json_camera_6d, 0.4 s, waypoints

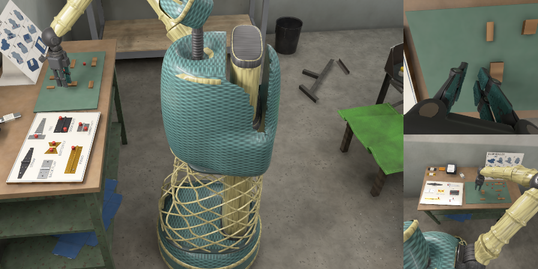R -652 -252 1976, 1 75 66, 25 -64 72, 24. Base. Camera 1208, 0 -74 -67
{"arm": {"position": [-0.652, -0.252, 1.976], "rotation": [-0.969, -0.157, 0.190, 0.247, -0.644, 0.724], "gripper": 0.024}, "base": [0.000, 0.000, 0.000]}

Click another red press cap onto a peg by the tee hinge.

{"arm": {"position": [-0.703, -0.358, 2.094], "rotation": [-0.969, -0.161, 0.187, 0.247, -0.650, 0.719], "gripper": 0.024}, "base": [0.000, 0.000, 0.000]}
